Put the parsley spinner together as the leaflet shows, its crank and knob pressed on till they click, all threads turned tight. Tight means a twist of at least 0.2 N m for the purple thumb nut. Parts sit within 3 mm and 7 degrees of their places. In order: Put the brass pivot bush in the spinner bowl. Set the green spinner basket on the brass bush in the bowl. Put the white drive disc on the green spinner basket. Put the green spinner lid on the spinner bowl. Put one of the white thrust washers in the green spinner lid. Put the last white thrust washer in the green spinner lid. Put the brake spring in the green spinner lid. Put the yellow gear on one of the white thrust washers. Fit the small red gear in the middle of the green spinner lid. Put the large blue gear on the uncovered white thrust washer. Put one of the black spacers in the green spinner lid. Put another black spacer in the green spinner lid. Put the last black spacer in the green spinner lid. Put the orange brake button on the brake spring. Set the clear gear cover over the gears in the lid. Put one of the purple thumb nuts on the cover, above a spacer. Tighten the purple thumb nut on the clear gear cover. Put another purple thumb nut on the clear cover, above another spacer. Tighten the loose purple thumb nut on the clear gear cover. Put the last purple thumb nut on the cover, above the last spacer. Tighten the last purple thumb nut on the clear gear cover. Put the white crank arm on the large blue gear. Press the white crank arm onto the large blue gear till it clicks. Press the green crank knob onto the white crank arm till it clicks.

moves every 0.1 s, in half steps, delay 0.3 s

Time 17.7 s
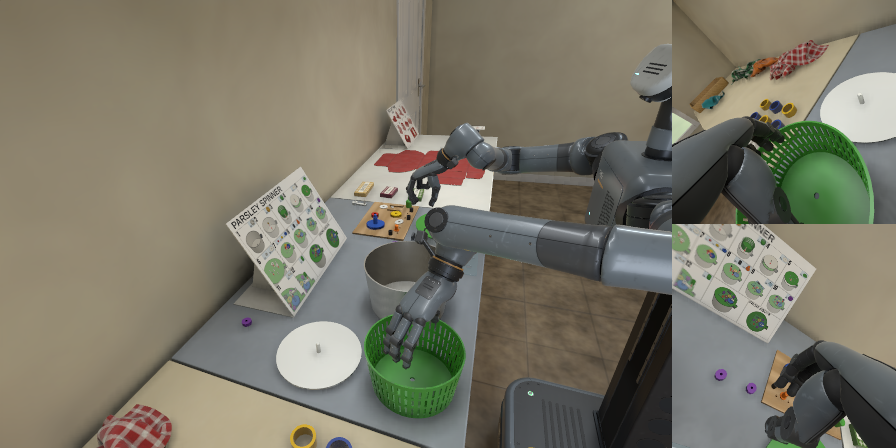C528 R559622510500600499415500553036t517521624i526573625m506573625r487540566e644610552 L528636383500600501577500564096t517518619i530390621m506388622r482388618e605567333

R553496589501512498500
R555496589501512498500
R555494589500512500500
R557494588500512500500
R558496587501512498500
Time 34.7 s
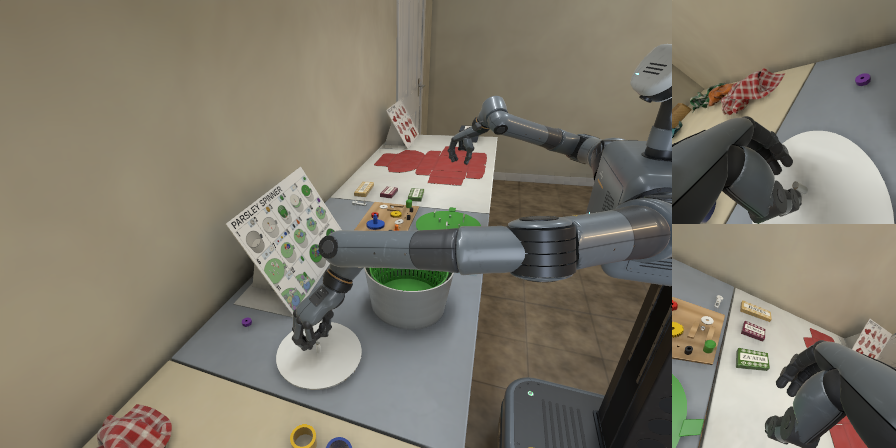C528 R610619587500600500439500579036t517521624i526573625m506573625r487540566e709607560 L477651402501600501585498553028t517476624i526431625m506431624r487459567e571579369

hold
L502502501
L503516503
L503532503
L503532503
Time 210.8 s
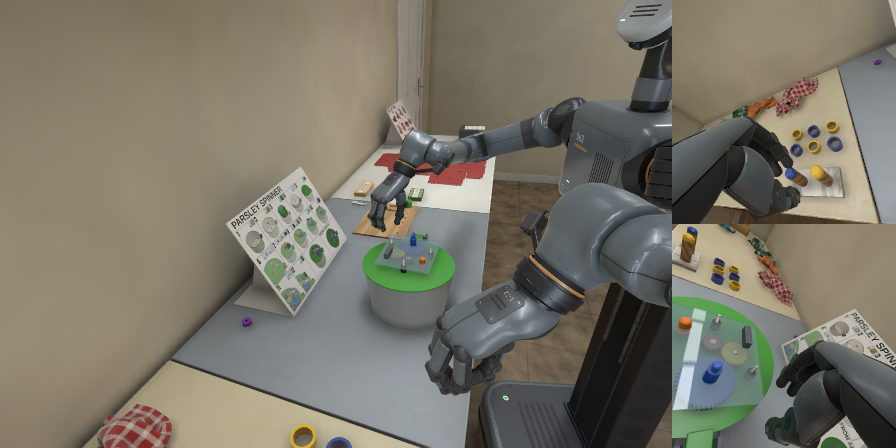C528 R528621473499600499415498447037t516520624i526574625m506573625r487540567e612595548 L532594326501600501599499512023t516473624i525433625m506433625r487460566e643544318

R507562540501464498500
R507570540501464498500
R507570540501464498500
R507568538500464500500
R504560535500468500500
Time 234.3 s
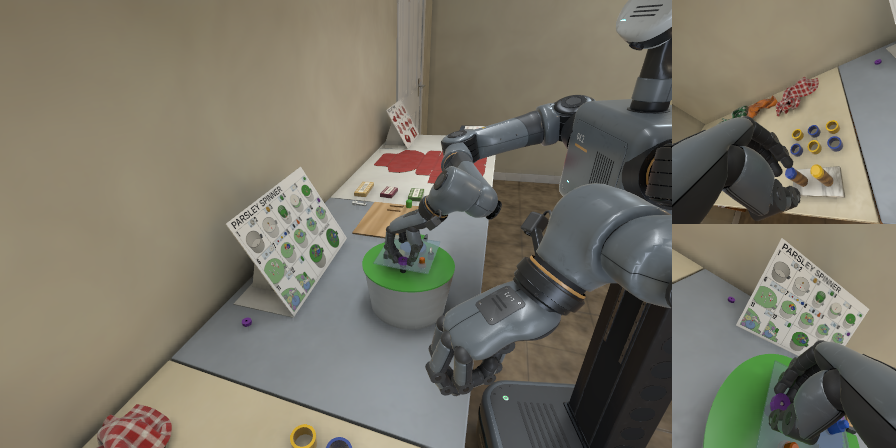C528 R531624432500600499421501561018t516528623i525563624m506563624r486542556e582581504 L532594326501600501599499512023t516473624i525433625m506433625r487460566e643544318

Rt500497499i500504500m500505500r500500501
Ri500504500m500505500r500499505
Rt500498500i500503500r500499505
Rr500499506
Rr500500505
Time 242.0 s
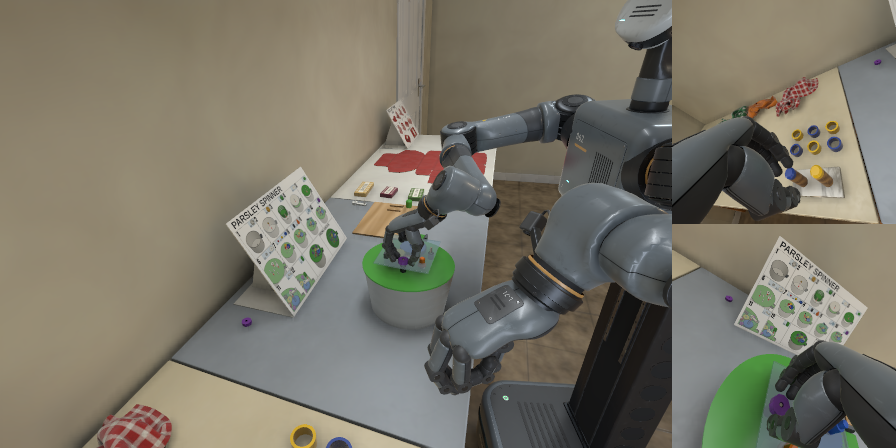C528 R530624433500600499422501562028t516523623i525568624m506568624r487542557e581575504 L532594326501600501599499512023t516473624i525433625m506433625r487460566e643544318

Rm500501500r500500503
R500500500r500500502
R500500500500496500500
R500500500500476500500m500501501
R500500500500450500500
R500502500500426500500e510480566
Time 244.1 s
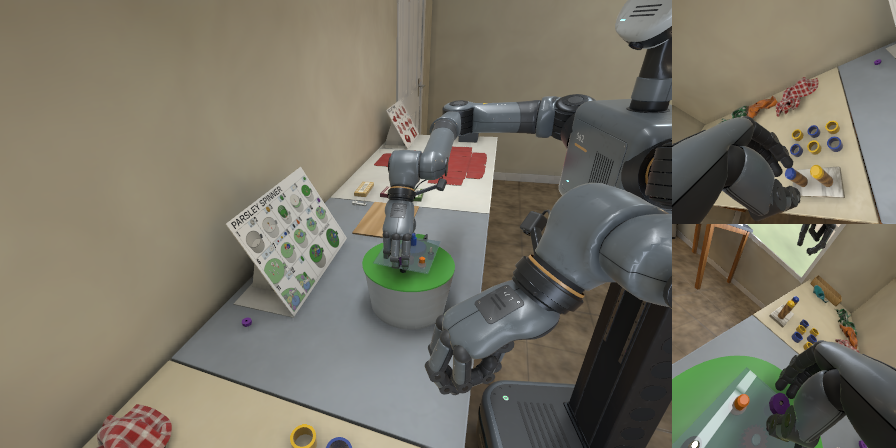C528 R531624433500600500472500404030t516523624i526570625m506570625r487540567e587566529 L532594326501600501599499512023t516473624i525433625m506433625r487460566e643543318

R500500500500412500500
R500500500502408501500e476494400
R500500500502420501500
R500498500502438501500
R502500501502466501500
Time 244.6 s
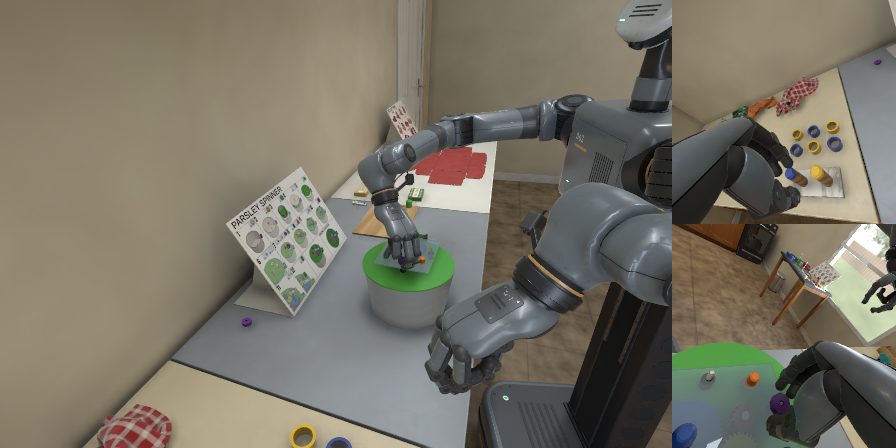C528 R531624433500600500541500409030t516523624i526570625m506570625r487540567e582571514 L532594326501600501599499512023t516473624i525433625m506433625r487460566e643543318

R501500503502488501500
L501498503
Rt501504500i500496500m500497500
Rt501506500i499494500m500494500
Ri499494500
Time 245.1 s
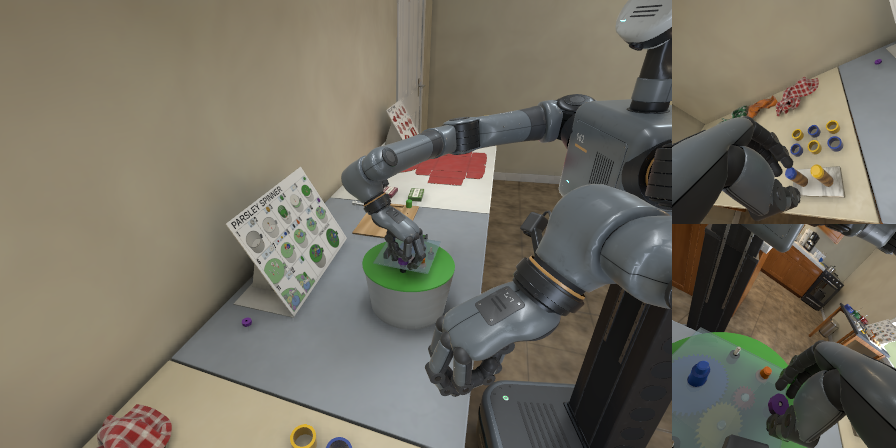C528 R531624433499600500578500437030t516523624i526570625m506570625r487540567e579570497 L532594326501600501599499512023t516473624i525433625m506433625r487460566e643544318

Rt500505500i500496500m500495500
Rt500505499i500497499m500498499
Rt501513496i500494497m500496497r500500497
R500500500500504500500t502519494i499491497m500493497
R501500498500524500500m500493497r500500497
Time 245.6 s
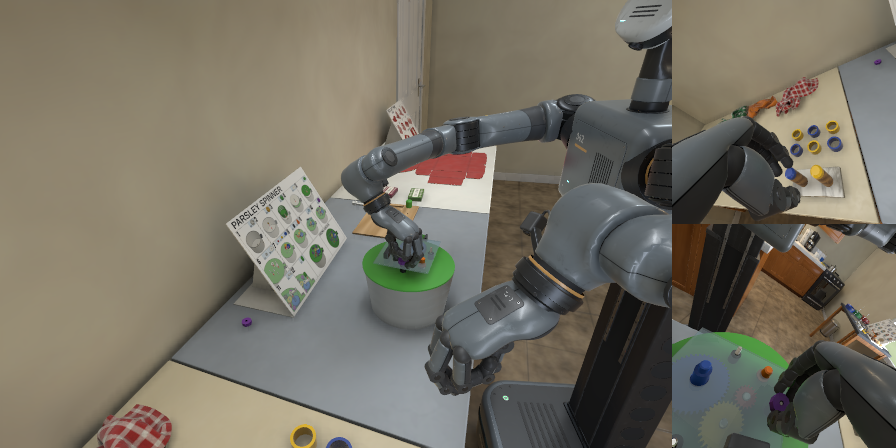C528 R531624433499600500578501437020t517527624i525564625m506563625r487540567e579569497 L532594326501600501599499512023t516473624i525433625m506433625r487460566e643544318

R500498500500550500500t502514496i499492498m500494498r500500497
R499500502500574500500t502511497i499493498m500496498r500500497e512500588
R499500502500588500500r500500497
R499500502500590500500t502513496i499492498m500495498r500500497
R500500500497584501500t502515495i499491497m500494498
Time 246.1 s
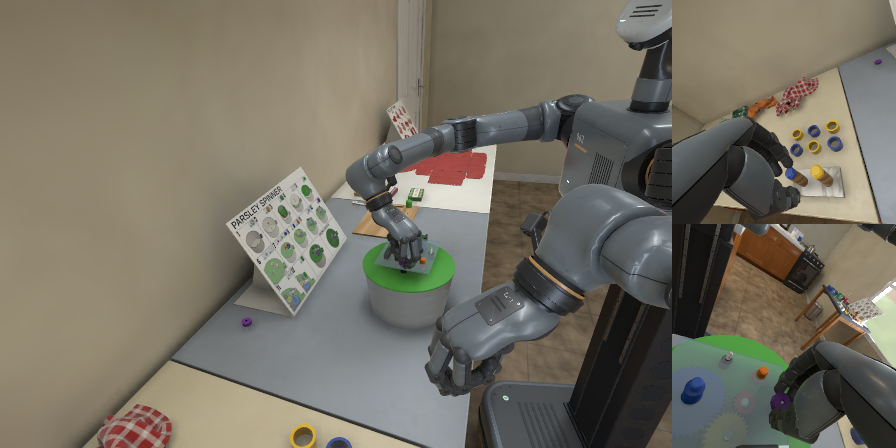C528 R531624433499600501565501424017t517530623i525564625m506563624r487541563e580571504 L532594326501600501599499512023t516473624i525433625m506433625r487460566e643544318

R500498500497576501500t502517494i499490497m500493497r500501498e522474560
R500498500499570502500r500501498
R498498499500564500500t502519494i499488497m500491497
R498498499498558499500r500501499
R498498499497556501500
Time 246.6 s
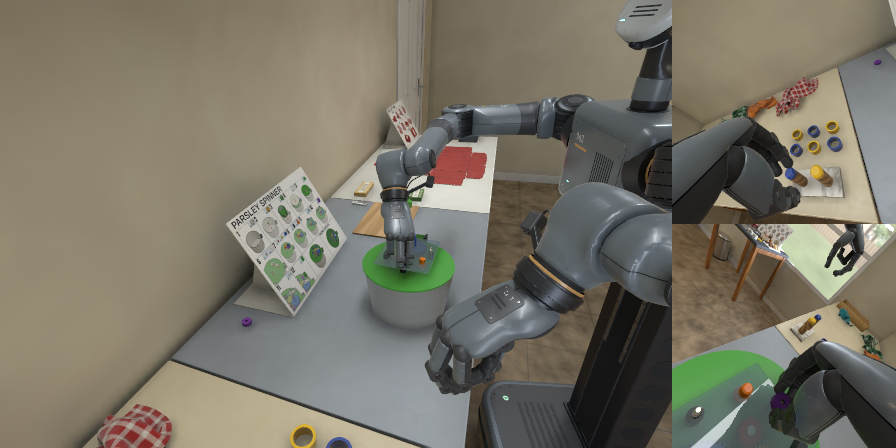C528 R531624433500600501486501401016t517530623i525563624m506563624r487541558e585567526 L532594326501600501599499512023t516473624i525433625m506433625r487460566e643544318

R497498501499558502500
R497498501500562500500t503518495i499491497m500494498
R497500501500568500500t503516496m500495498
R497500501500578500500t503515496i499492497
R497500501500586500500t502513496m500496498e484514467
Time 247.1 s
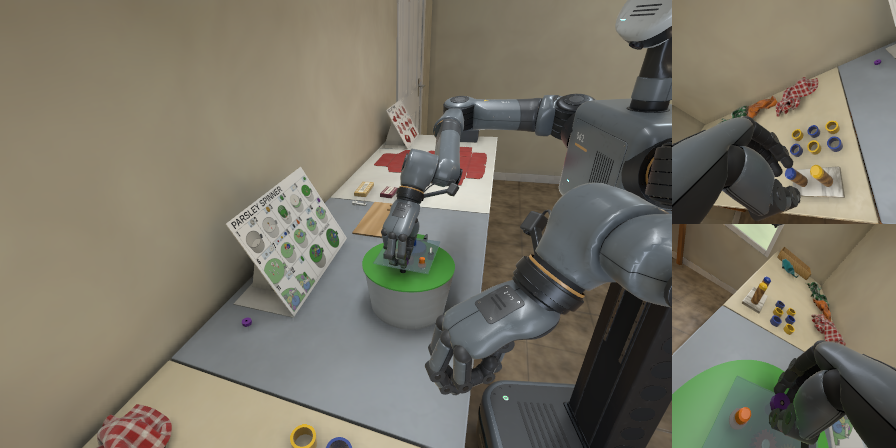C528 R531624433501600500441500420016t516530623i525563625m506562624r486542557e588563531 L532594326501600501599499512023t516473624i525433625m506433625r487460566e643543318

R497500501500592500500t502512497i499493498
R497500501500596500500m500497499
R497498501500600500500t502514496m500496499e476508426
R498498504502596501500 L499500502
R498500504502582501500
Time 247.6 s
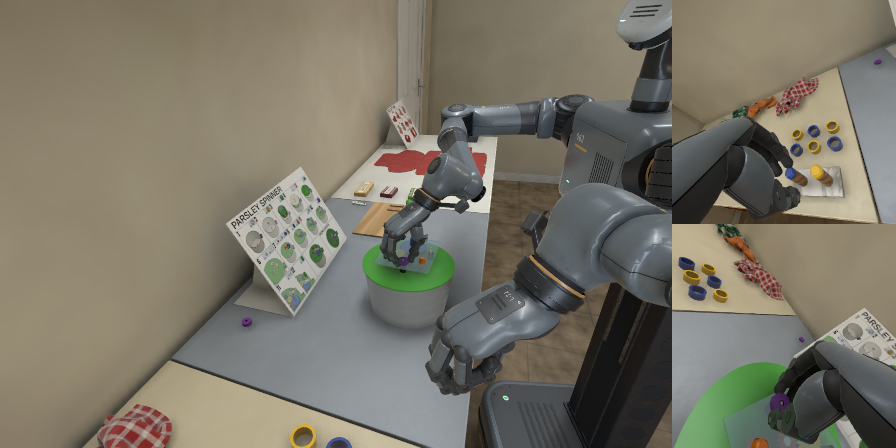C528 R531624433501600499402501481017t517529624i525563625m506562624r486542557e585567524 L532594326501600501599499512023t516473624i525433625m506433625r487460566e643544318

R499500502500564500500t501511497i500495498m500497499
R499500502501536498500t500504499i500498499m500499499
Rt500499500i500501500m500501500
Rt501499500i500501500m500501500
R501500503500500500500t501499500i500502500m500502500
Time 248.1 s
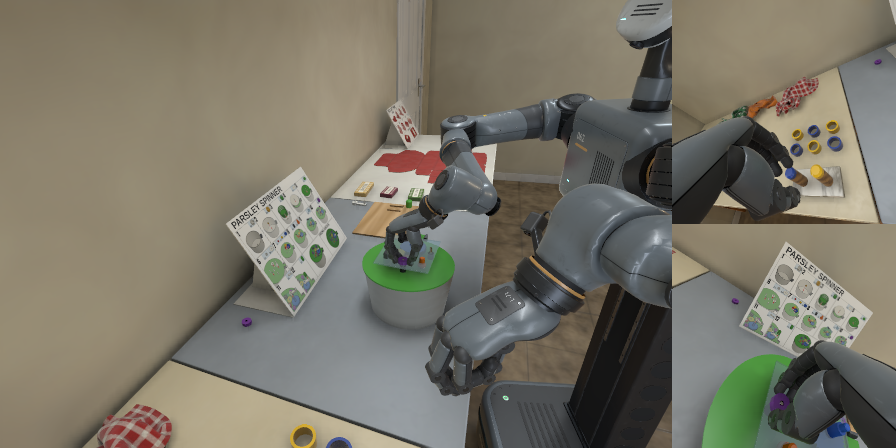C528 R531624433500600499420501560017t517529624i525563625m506562624r486542557e580571506 L532594326501600501599499512023t516473624i525433625m506433625r487460566e643543318

R500500500t501499500i500503500m500503500
R501500498t500496500i501506500m500506500r500499502
Rr500499505
Rt500498499m500504500r500498506
Rt500500499r500499506
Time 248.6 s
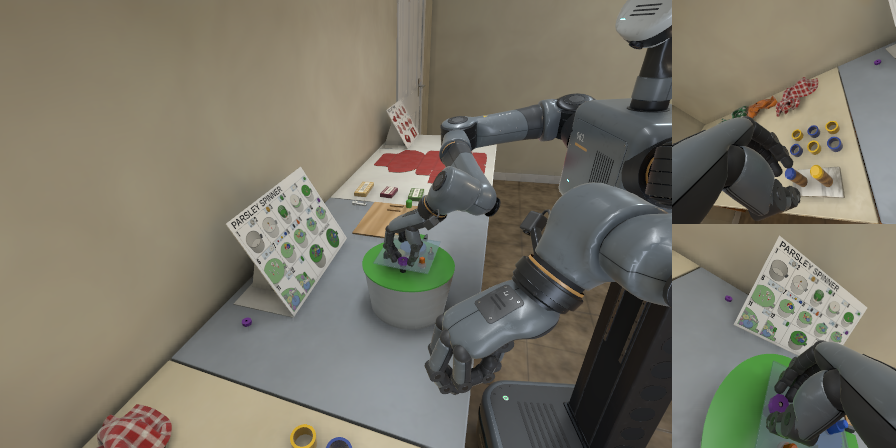C528 R530624433500600499422501562024t517525624i525566625m506565624r486542557e580571504 L532594326501600501599499512023t516473624i525433625m506433625r487460566e643543318

Rt500501500r500499505
Rr500500503
hold
Rr500500501
hold
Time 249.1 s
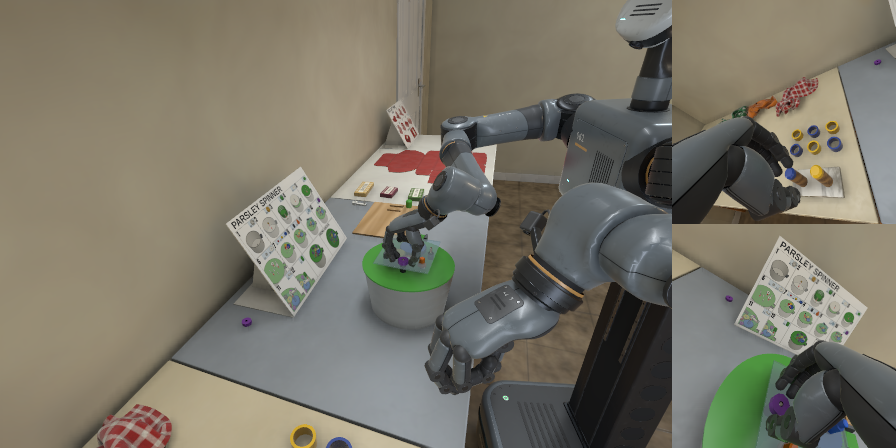C528 R531624433500600499422501562030t517523623i526570625m506570624r487540565e580571504 L532594326501600501599499512023t516473624i525433625m506433625r487460566e643543318

R500500500500496500500
R500500500500474500500m500501501e501486522
R499500502500450500500
R499500502500426500500
R499502502500408500500e518484578
R499502502500400500500
R499500502498400499500
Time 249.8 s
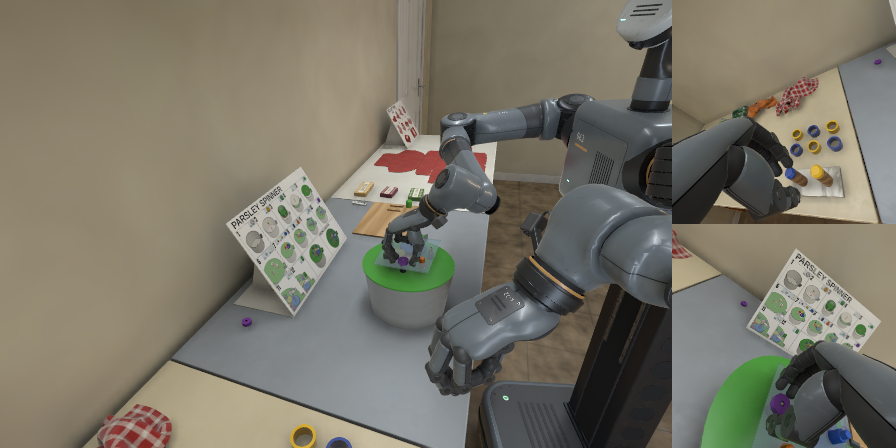C528 R531624432501600499414501551030t517523624i526570625m506569625r487540567e580569509 L532594326501600501599499512023t516473624i525433625m506433625r487460566e643543318

R500498500498404499500e524486559
R500498500498410499500
R500498500498418499500m500500499
R500498500497426501500e507476514 Le500502500
R500498500497436501500
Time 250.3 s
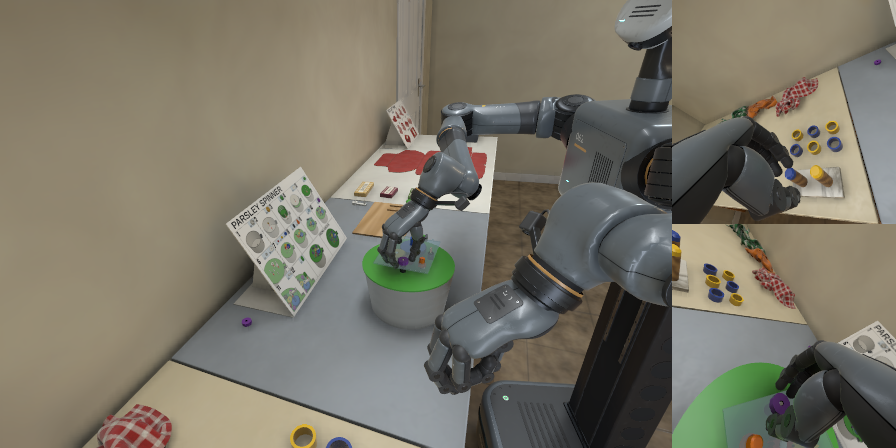C528 R531624433501600500408501460030t517523624i526570625m506570625r487540567e586565527 L532594327501600501599499512023t516473624i525433625m506433625r487460566e643543318

R499498502500442500500
R500498500500442500500
R500500500500442500500
R499500502501440498500
R500498500501434498500
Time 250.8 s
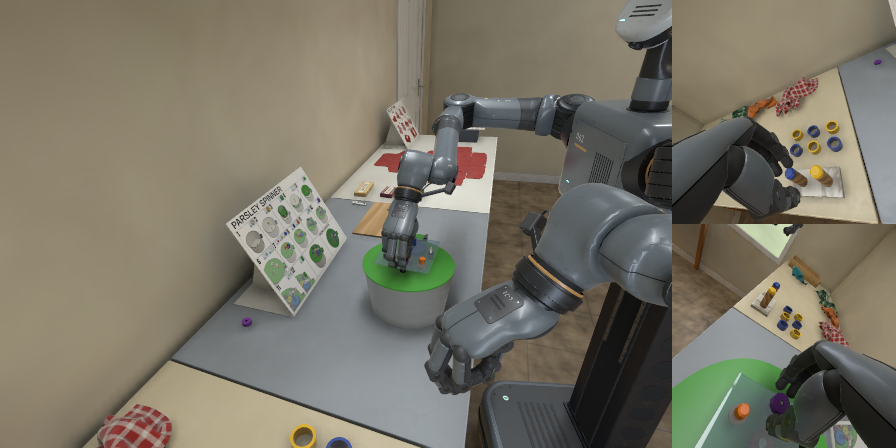C528 R531624433500600500453500412030t517523624i526570625m506570624r487540567e588561530 L532594326501600501599499512023t516473624i525433625m506433625r487460566e643543318

R502500501500426500500
R500500500500418500500 L501500498
R500500500500410500500
R500500500500408500500
R502500501503420499500e485492404
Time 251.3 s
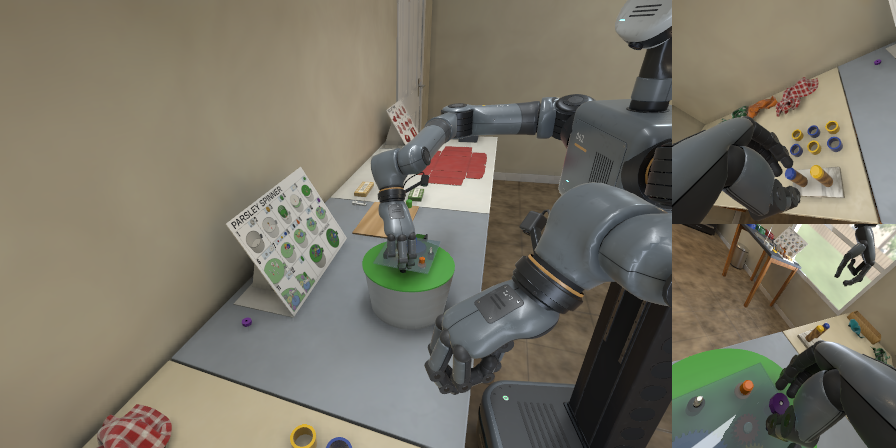C528 R531624433500600500503500400030t517523624i526570625m506570624r487540567e584567522 L532594326501600501599499512023t516473624i525433625m506433625r487460566e643543318

R502500501503438499500
R499500502502464501500
hold
R501500503502498501500
R500500504t500503500i500498500m500498500 L500498504
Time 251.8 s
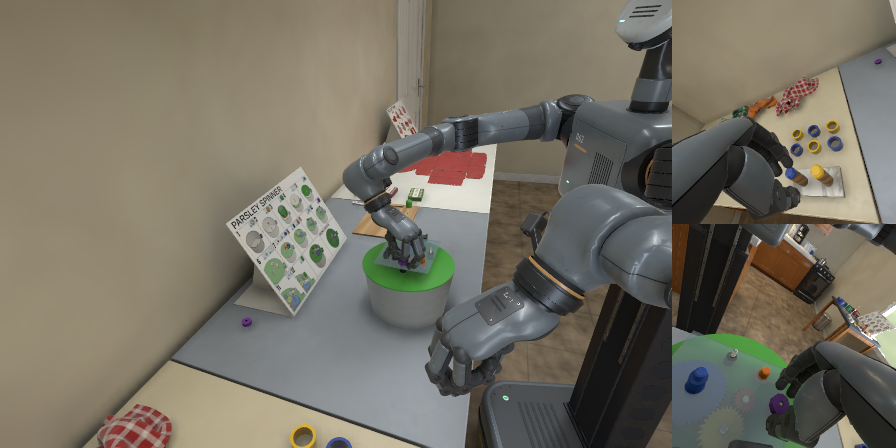C528 R531624433500600500576500435030t517523624i526570625m506570624r487540567e579569499 L532594326501600501599499512023t516473624i525433625m506433625r487460566e643544318

R499500502502500501500t500505500i500495500m500496500 L499500502
Rt500505500
R501500498t500505500i500495500m500496500 L501500498
Rt500499500i500496500m500496500
Rt500500499i500499500m500499500
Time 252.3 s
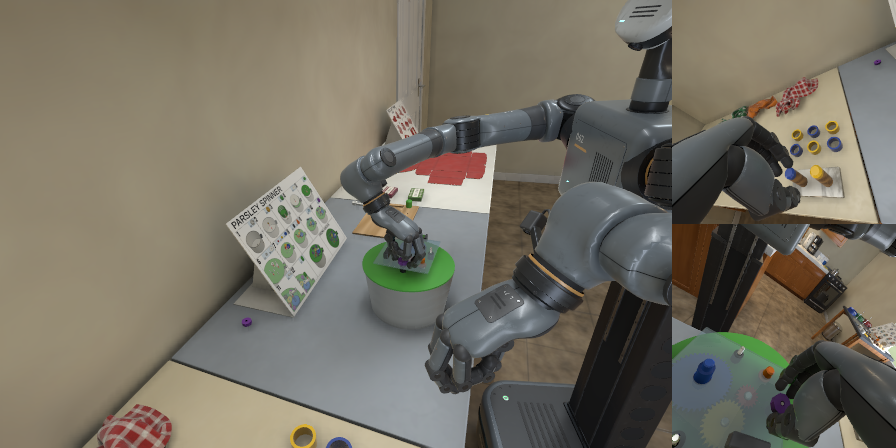C528 R530624433499600500579501439026t517526624i525568625m506569624r487540567e579568496 L532594327501600501599499512023t516473624i525433625m506433625r487460566e643544318

Rt500508498i500498499m500499499r500500499
Rt501514497i500496499m500497499r500500497
R500500500500504500500t501510498i500497499m500498499
R500498500500526500500t501509498i500495499m500497499r500500497
R500498500500550500500t501510497i499494498m500495498r500500497
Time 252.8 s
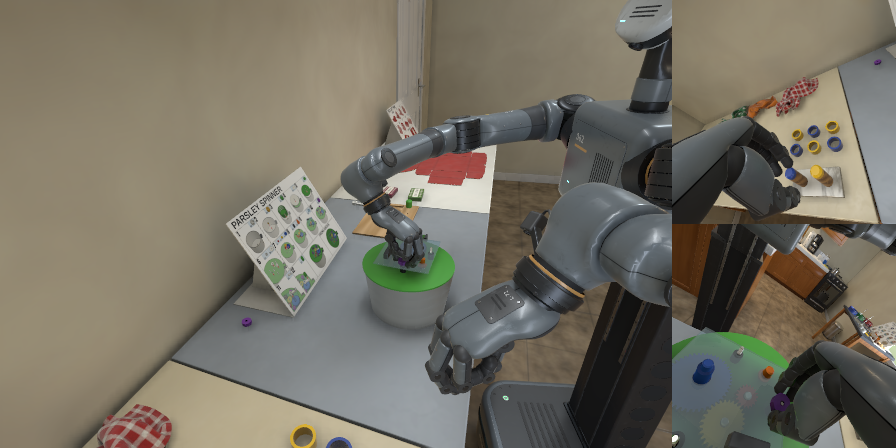C528 R531624433499600501579501439019t517529623i525564624m506565624r487540566e579568496 L532594326501600501599499512023t516473624i525433625m506433625r487460566e643544318

R499500502500574500500t501512497i499493498m500494498r500500497e514498593
R499500502499590502500t502514496i499492498m500493498r500500497
R499498502499590502500t502516495i499490497m500493497r500500497
R498498499497586501500t502518494i499489497m500492497e523476573
R499500497498578499500r500501498
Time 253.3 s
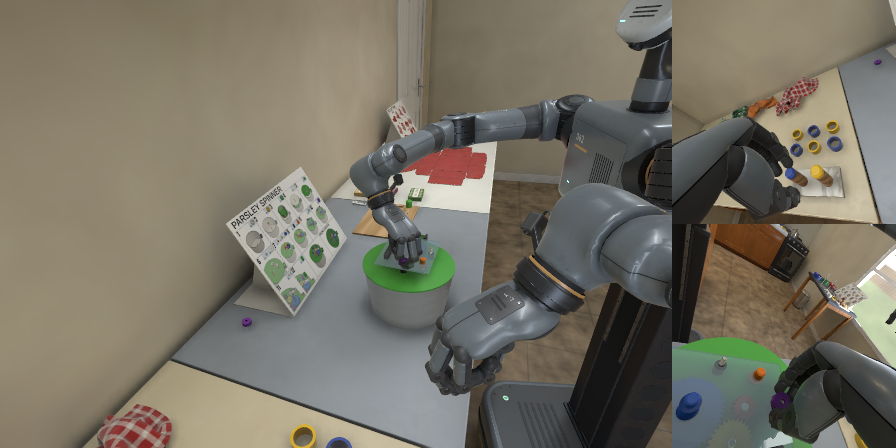C528 R531624433500600501554501416017t517531623i525564624m506564624r487540562e580569509 L532594326501600501599499512023t516473624i525433625m506433625r487460566e643544318

R498498499497570501500
R498498499499564502500r500501499
R497498501500558500500
R496500500498556499500r500501499e508476512
R496498500497558501500
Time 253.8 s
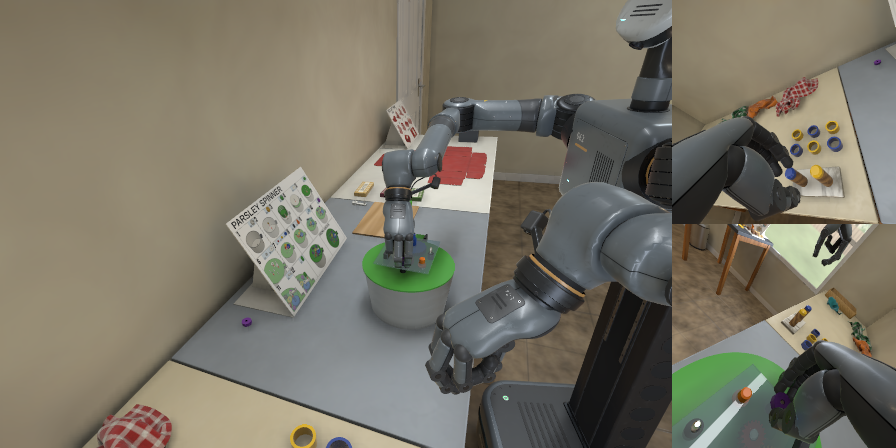C528 R531624433500600500474500403016t517531623i525564625m506563624r487541558e586563527 L532594326501600501599499512023t516473624i525433625m506433625r487460566e643543318

R497498501499560502500
R496500500500566500500
R496500500500578500500
R495500502500586500500
R495500502500594500500
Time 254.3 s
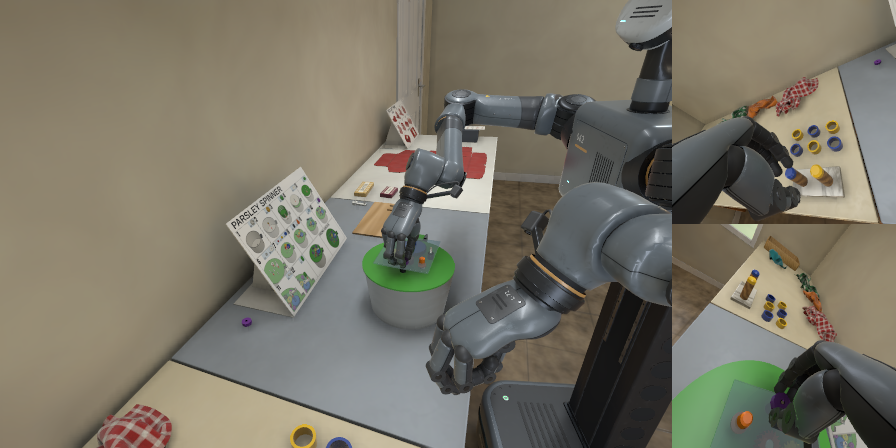C528 R531624433501600500428500431016t517531623i525563625m506563624r487542557e588558530 L532594326501600501599499512023t516473624i525433625m506433625r487460566e643544318

R496500505500598500500e473508438
R496500505502602501500 Le498502499
R496500505502600501500 L499502502
R498500504503586499500
R498500504503566499500t502514496i499494498m500496498r500501500e491508441
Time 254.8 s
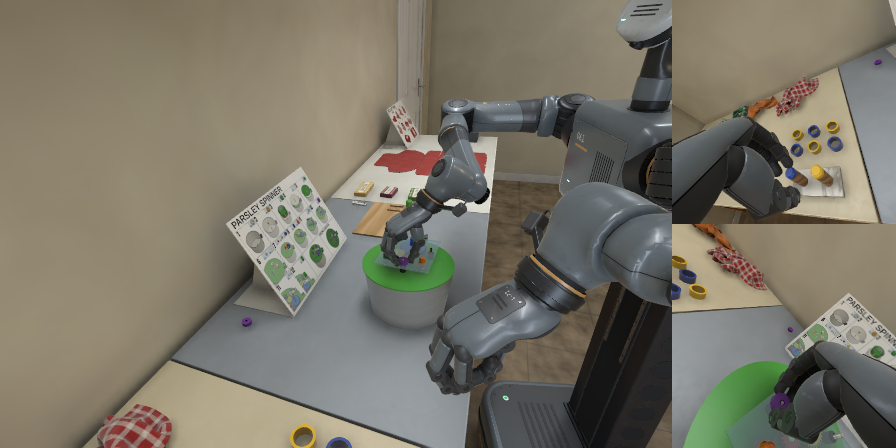C528 R531624433501600498400501508016t517530623i525563625m506563624r487542557e583563521 L532594326501600501599499512023t516473624i525433625m506433625r487460566e643543318

R498500504503536499500t501505499i500498499m500498499r500501500 L498498504
R499498506503512499500t501500500i500501500m500501500r500499500
Rt500499500i500502500m500501500r500499500
Rt500499500i500502500m500502500
R499500502500500500500t500499499i500503500m500503500
